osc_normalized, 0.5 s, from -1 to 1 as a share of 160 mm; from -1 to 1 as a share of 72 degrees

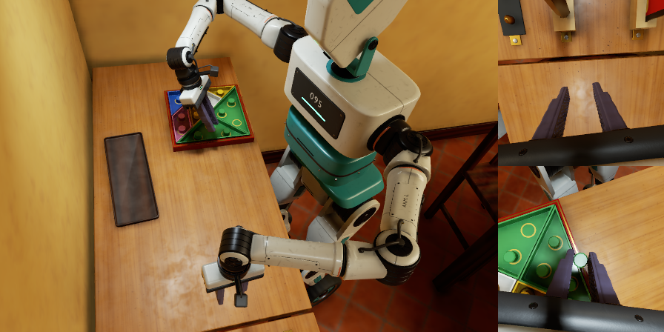R 296 -276 109, -26 30 -92, 74 67 1, 23. L 540 250 118, 0 0 -100, 97 -24 0, 40. Base. Camera 763 540 1096, -38 -49 -79, -84 53 8

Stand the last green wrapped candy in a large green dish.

[-0.656, -0.229, -0.147, 0.000, 0.002, 0.330, 0.99, 0.000, 0.000, 0.000, 0.000, 0.000, 0.000, 0.38, 0.000, 0.000, 0.000]
